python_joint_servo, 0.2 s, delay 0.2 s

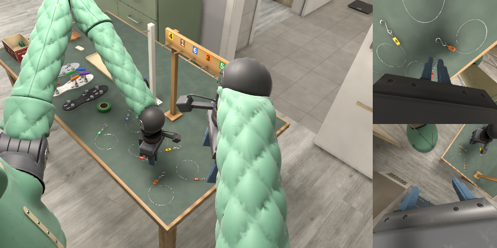R joints 128 27 -90 104 -43 96 -96, 558 38 475, -16 6 -99, 7 100 5, 83. L joints -15 122 2 145 97 -56 31, 447 370 65, 1 0 -100, -45 -89 0, 14. Torso joints 571. Camera 429 -377 1006, 12 69 -71, 99 -12 5
right.servo_j([2.241, 0.473, -1.570, 1.810, -0.753, 1.680, -1.671])
right.gripper.move(0.083)
left.servo_j([-0.258, 2.122, 0.033, 2.526, 1.685, -0.985, 0.540])
left.gripper.move(0.014)
torso.move(0.571)

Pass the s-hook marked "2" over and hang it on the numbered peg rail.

right.servo_j([2.140, 0.432, -1.580, 1.728, -0.596, 1.601, -1.597])
right.gripper.move(0.060)
left.servo_j([-0.055, 2.042, 0.020, 2.497, 1.852, -1.011, 0.384])
left.gripper.move(0.000)
